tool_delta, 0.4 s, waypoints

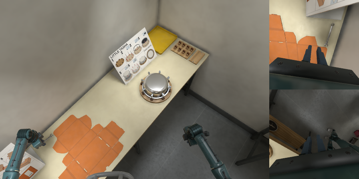R 267 1219 288, 0 100 0, 24 0 -97, 18. L -696 1219 282, 0 100 -1, -65 1 76, 18. Base. Camera 1381, -6 88 48, 100 6 0

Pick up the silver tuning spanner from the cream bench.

L500500500 B489518488
